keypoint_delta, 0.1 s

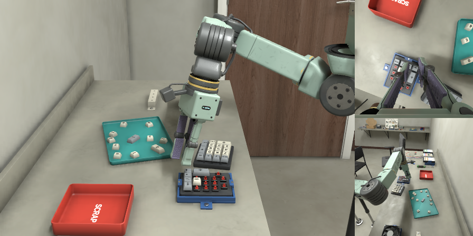R 11 424 797, -24 96 -12, -32 4 95, 22. Base. Camera 498, 0 39 92, 100 1 0

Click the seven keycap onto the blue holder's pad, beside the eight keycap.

R504507533465487488440473475 B500500500
